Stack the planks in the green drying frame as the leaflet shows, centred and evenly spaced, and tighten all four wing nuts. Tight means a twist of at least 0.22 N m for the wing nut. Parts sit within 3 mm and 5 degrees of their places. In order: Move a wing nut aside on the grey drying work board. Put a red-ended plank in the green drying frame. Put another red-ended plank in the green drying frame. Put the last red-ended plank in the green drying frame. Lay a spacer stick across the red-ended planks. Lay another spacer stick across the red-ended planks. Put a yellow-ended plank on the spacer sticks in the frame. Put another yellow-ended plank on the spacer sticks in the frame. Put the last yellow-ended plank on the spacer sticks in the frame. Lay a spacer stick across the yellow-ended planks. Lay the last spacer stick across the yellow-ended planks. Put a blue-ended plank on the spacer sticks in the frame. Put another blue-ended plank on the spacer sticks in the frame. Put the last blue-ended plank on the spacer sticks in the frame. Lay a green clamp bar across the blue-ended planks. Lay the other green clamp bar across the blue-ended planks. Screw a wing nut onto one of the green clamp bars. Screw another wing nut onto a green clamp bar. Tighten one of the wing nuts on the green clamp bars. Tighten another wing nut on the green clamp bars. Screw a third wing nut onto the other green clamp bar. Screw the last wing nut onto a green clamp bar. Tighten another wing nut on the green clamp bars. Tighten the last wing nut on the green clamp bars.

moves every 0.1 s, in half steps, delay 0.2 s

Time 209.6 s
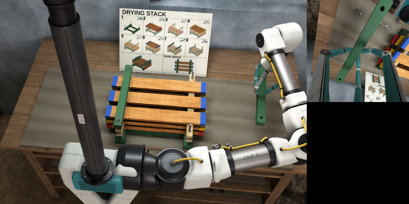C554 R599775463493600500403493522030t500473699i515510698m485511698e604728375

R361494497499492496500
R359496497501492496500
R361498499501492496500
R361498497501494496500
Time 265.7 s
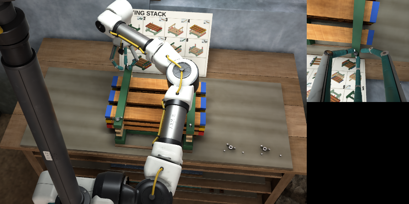C554 R468781503500600500415500553024t500481700i515509699m485510699e521712427

R498496500500528500500
R498496500500528500500t500514496
R498496500500526500500
R498496500500522500500m488484500
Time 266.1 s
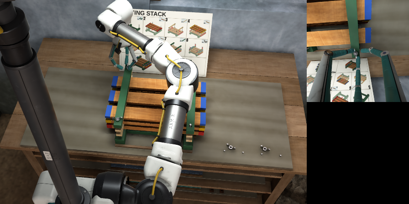C554 R468781504500600500424500566024t500481700i515509699m485510699e520712427

R498496500500516498500
R499498496500496500500
R499498496m487483499
hold
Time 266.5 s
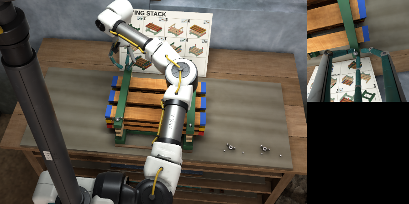C554 R468781504500600499433500574024t500481700i515509699m485510700e519712427

Rt500514496
hold
R498498498500498500500t500511496i503502500m485485499
R498498498500488500500t500510496
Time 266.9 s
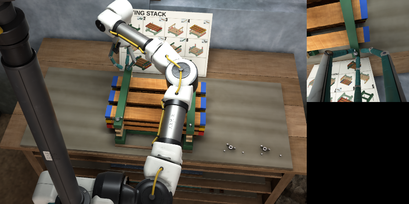C554 R468781504499600499430500571024t500481700i515509699m484510699e520713427

R500496498500478500500m485486499
R501496496500472500500t500509497m485486500
R501490496500474500500m485488500
R502476498500480500500t500508497
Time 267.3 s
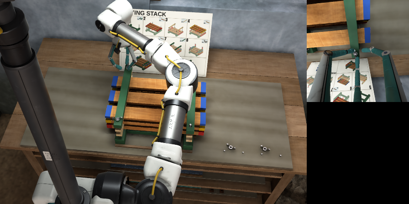C554 R468781503499600499423500564027t500481699i518511699m482508699e520713427

R502462488502478498500t500507498m487490500
R501452464502462498500m489491500e522474489
R499454433502438498500t500504499m492491499e547476480
R494468404500418500500t500493502m507506500e562482476
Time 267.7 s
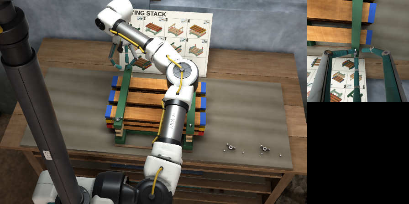C554 R468778503500600499414500551029t500487697i518511699m472502700e520713427

R491478388500406500500t500491502m510509500e575492470
R490486380498402500500t500492502m511510500e573498469
R490492378498402500500m506506500e564506472
R490494378498400500500e558508473
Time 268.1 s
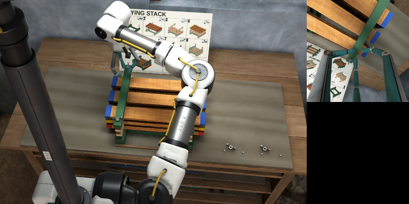C554 R467773486500600501400500504030t500481699i518511699m477506699e531709422

R490496378498400500500m501501500e554506473
R490500378498400500500
R492502380498402500500
R491504382498404500500
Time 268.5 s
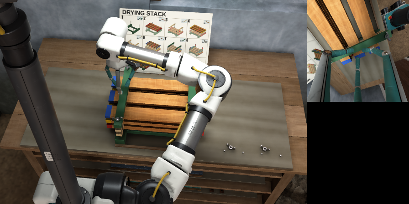C554 R466772465500600501416500446030t500479699i518511699m481510699e543709417

R493506388498410500500
R493510404498420500500e526514485
R494514423498438500500
R493516447498464500500
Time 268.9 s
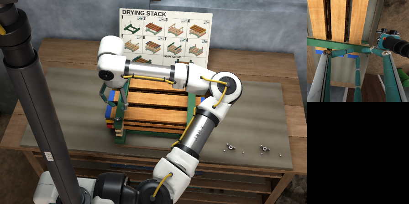C554 R465773445500600501460501409030t500479699i518511699m481510699e550712413

R496518467
R496512485
hold
R497498496
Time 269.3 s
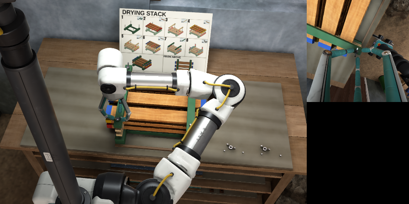C554 R465776436500600500480500402030t500479699i518511699m481510699e552713412

hold
hold
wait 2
R498502498500506500500
R496506497500512500500t500506499i492495498m508496498
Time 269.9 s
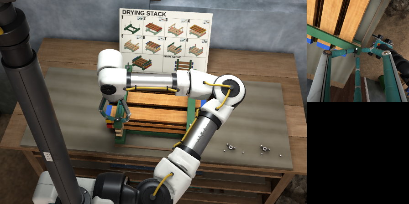C554 R464777435500600500480500402030t500479699i518511699m481510699e552714412

R496512497500516500500t500502500i498499500m502499500
R496514497500518500500t500505499i493496498m507496498
R496514497500518500500t500499501i502501501m498501501
R496512497502518500500
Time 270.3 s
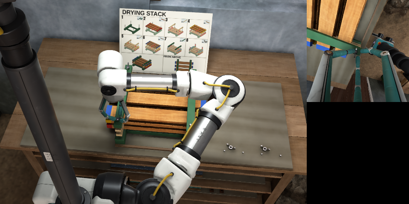C554 R464778435500600500473500404021t500482699i514508699m485508699e552714412

R496510497502518500500
R496506497500520500500
R496504497500534500500
R494500497500552498500e500488498
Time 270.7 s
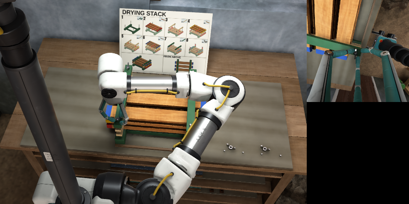C554 R464781435499600500463500407023t500481700i515509699m484509699e552715412

R492498497500566498500
R490496497500574500500
R492498497500578500500t500502499
R492498497500580500500e499482496
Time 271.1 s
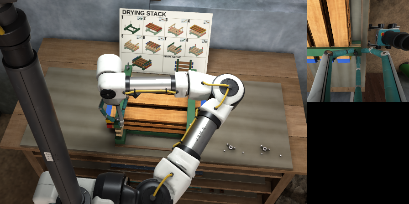C554 R463781435500600500436500424024t500480700i515509699m486511699e552713412

R492498499500580500500t500504499m496496501
R492498499500580500500m495496501
R494498499500580500500t500505499
R494498501500578500500m494495500
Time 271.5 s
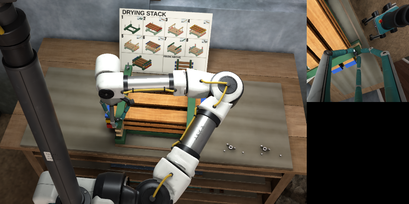C554 R462781435500600500407500462024t500479700i515509699m487511699e551710412

R494498501500574500500e501484494
R494498501500568500500t500505498m494494500
R494498501500560500500m493493500
R496498499500552500500t500506498m493493501
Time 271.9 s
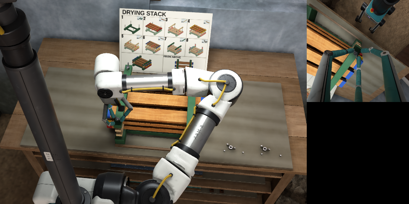C554 R462781435500600500400500508024t500480700i515509699m487512699e550708412

R496496499500544500500t500506499m492493501
R496496499500538500500t500504499i499499499m496494500
R496498501500532500500t500506498i494496498m504493498
R496498501500530500500i493496498m506494498
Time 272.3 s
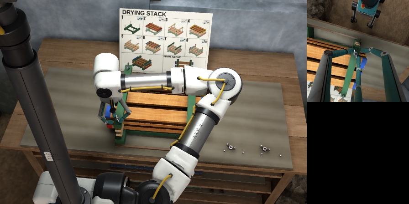C554 R461781436500600500408500538024t500481700i515509699m485511699e549706412

R498496500500528500500t500505498i495497499m504494498
R496496497500526500500i499499500m501495499
R496498497500526500500t500504499i502501501m498495500
R496498497500524500500t500503499i503502501m495496501
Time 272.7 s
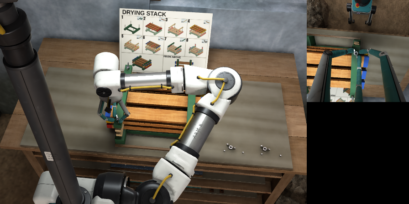C554 R461781436500600500416500554017t500480699i509505697m492511698e549705412

R496498497500520500500i503502501
R496498497500514500500t500503500i503502501m494497501
R496498497500512500500i501501500m495496501
R496498497500510500500t500505499i499500500m496495501
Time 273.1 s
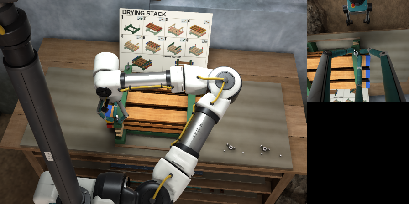C554 R461781437500600500424500565020t500479699i512507698m492512698e549704412

R496498497500510500500t500504499i499500500m496496501e501492496
R496498497500510500500i501500500m495496501e501492496
R496498497500508500500t500503499m494497501e504498497
R496498497500508500500i502501500m493497501
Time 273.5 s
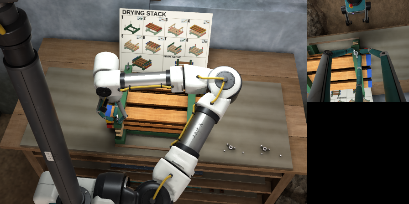C554 R461781437500600500428500569020t500479700i512507699m492512698e548703411

R496498497500508500500
R496498497500510500500t500503499
R496498497500510500500t500504499i499499500m495496501
R496498497500510500500i497499499m496495500
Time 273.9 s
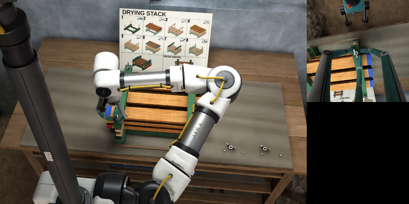C554 R461781437500600500431500572022t500478700i514508699m492512698e548703411

R496498497500514500500t500506498i497498499m497495500
R496498497500520500500
R496498499500526500500t500505499m496495501
R496498499500526500500
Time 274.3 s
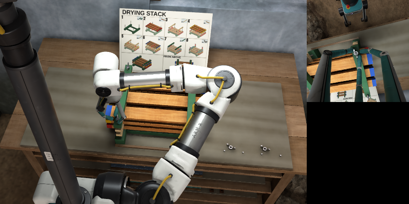C554 R461781437500600500436500577019t500479700i511507698m492512698e548702411

R496498499500526500500
R496498497500526500500
R496498497500528500500t500504499i501501501m494496501
R496498499500528502500i502501501m493496501
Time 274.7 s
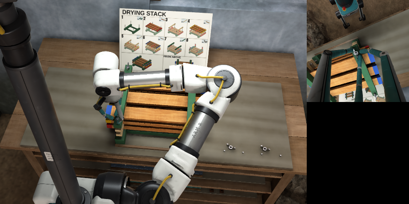C554 R461781437500600500449500586019t500478700i511506698m493512698e548702411

R496498499500526502500t500503499
R496498499500526500500i502501500m492497501e505494495
R496498499500526500500
R496498499500526500500m492497501
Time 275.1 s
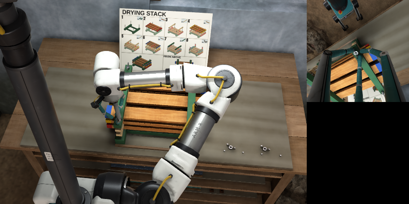C554 R461781438500600500463500593021t500478700i513507699m493512698e548701411

R496498497500522500500t500506498i497498499m496495500
R496498497500516500500t500508498i494497499m498494500
R496498497500512500500t500509498i494496498m499493500
R494496497500510500500
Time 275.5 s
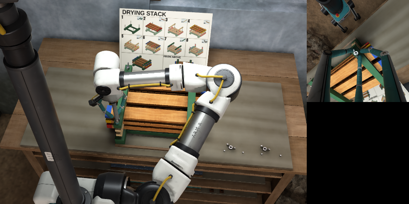C554 R461781438500600500476500597020t500478700i512507698m494512697e548700410

R494496499500510500500t500507498i499500500m497493500
R494498499500510500500t500505499i502502501m494494501
R494498499500514500500i504503501m492495501
R494498499500520502500t500504499i504502501m491496502
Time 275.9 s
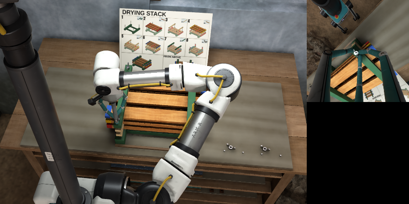C554 R462781438501600500482500598016t500479700i508505697m495512697e547699410

R496498499500524502500t500504499i504502501
R496498499500526500500m491497502
R496498499500528500500
R496498499500528500500m492496502e503492494
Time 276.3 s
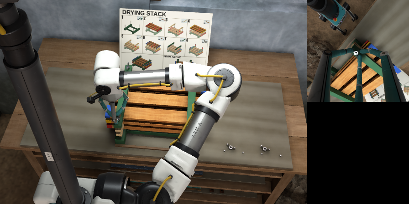C554 R462781438500600500493500600020t500478700i513507698m494511697e547699410

R496498499502526500500t500505499i499499500m493496501
R496498499502526500500i498499500m494496501
R496498499500520500500
R496498499500516502500
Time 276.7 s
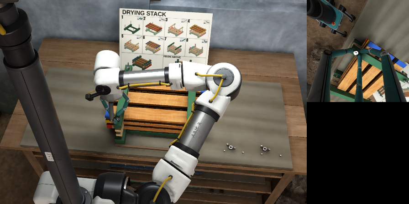C554 R462781438500600500509500600020t500478700i513507699m494511697e547697410

R496498499500512500500t500504499i501501500m492496502
R496498499500510500500i502501500m491496502
R494498499500510500500m490497502
R494498499500510500500t500503499
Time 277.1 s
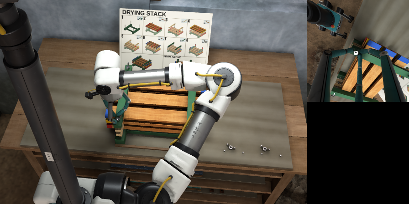C554 R462781438500600500518500598019t500478700i512507699m495512697e547697409

R496498499502510500500t500504499
R496498499502510500500t500505499i499499500m492496502
R496498499502510502500t500506498i497498499m494495501
R496498499500510502500t500507498
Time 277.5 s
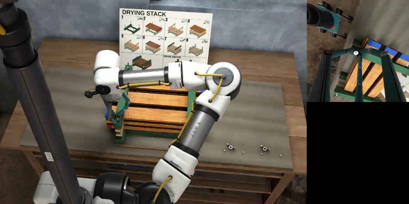C554 R462781438501600500523500597021t500478700i513508699m495512697e547696409

R496498499500510500500t500506498m493495501
R494498501500510500500
R494496501500510500500i501501501
R496496501502510500500i500500501
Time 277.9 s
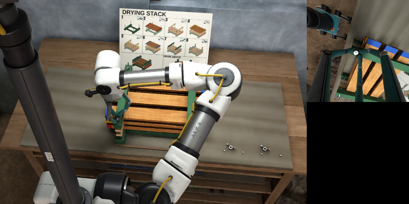C554 R462781438500600500529500596018t500478700i511506698m496512696e547696409

R496496501502510500500t500507499i499499500m494494501
R494496499502510500500i498499499
R494496501500510500500i499500499
R496498501500510500500t500506499i501501500m492495502
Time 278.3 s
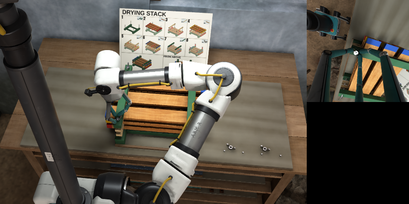C554 R462781438500600500534500594018t500478700i510506698m496512696e547696409

R496498501500516500500t500505499i503502501m491496502
R496498501502520502500t500504499m490496502
R496498501502526502500i503501501
R496498501502526500500t500504499i502501501m490497503e505492493
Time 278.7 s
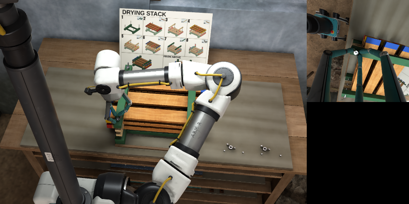C554 R462781439501600499540500592019t500478700i512507698m496512697e547696409

R496498501500528500500m489497503
R496498501500526500500t500504499i501501500
R496498501500522500500t500504499
R496498499500498500500t500505499
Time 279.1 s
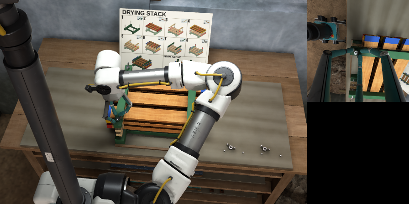C554 R463781439500600500553500585021t500477700i514508699m497512697e547694408

hold
hold
hold
hold
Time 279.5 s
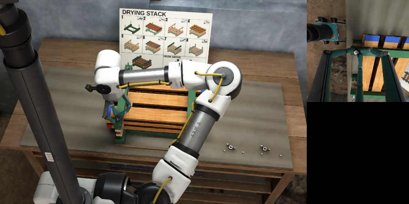C554 R463781438501600499554500584022t500477700i514508699m498512696e547694408

R496498499500488500500m490500503
R494500499500474500500t500504499i501501500m489501503
R492500501500464500500t500502499i503502500m488501502
R492500501502462500500t500501499i504502500m487501502
R492500499500462500500m488501502
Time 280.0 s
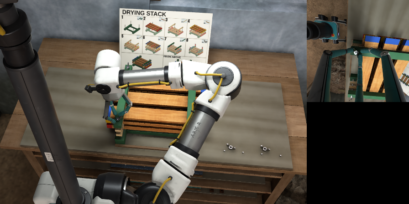C554 R463781438501600499547500588021t500478700i514509699m496512697e547695409

R492498497500462500500m490499502
R492498497500462500500m491496502
R495498495500462500500e508508499
R497498496500462500500m494497501
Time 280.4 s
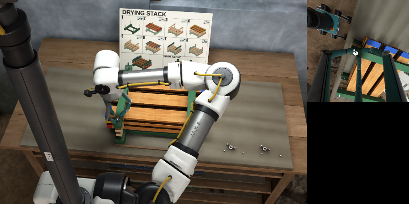C554 R462781439501600499525500597029t500478699i518511699m484514699e546697410

R497496496500464500500m497498500
R499482496500476500500m500499500
R504468497m503501499
R533460494500500500500m504501499
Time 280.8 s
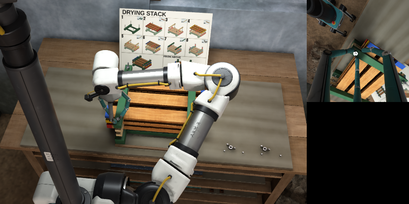C554 R461781438501600500502500600032t500479699i518511699m477510700e547698410

R566462491500506500500
R603472487500512500500e588504429
R621478486500516500500e598512416
R631486483500516500500e599520406
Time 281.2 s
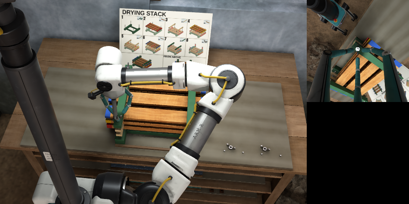C554 R466776438501600500498500600030t500479699i518511699m481511699e551697406

R633490483500516498500
R631492483500516498500
R631494483500516498500
R631496483500516498500
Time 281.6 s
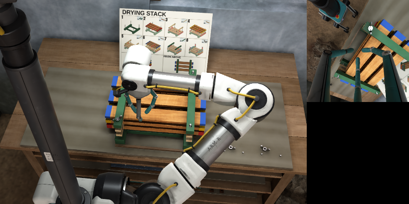C554 R489773435500600500508500600030t500479699i518511699m481511699e569700390

R631498483498518498500
R631498485498518498500e556546400
R631500485500516498500e545546405
R633502485500516498500e538548408
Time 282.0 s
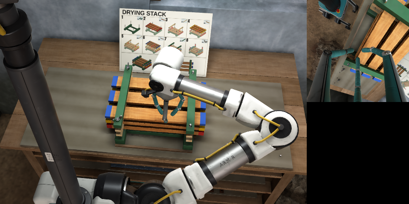C554 R513772433500600500518500598030t500479699i518511699m481511699e582708373

R631510483500516498500e532550413
R631518485500516498500
R627528483500516498500
R623542484500516498500
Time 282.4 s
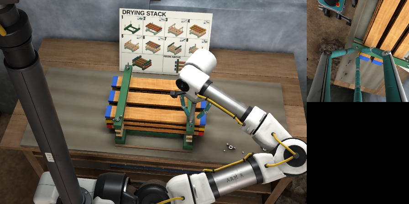C554 R537773430499600500528500596030t500479699i518511699m481511699e589716357

R619554485500518498500
R609570486500518498500
R594586488500516498500
R574602490500516498500
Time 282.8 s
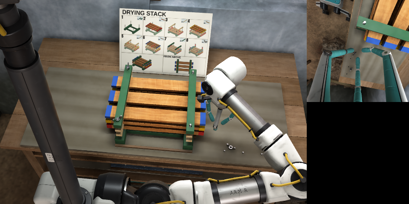C554 R560780428499600500537500593030t500479699i518511699m481511699e592725344

R555610493500516498500
R533604494500512498500
R517592494502508498500
R506568497
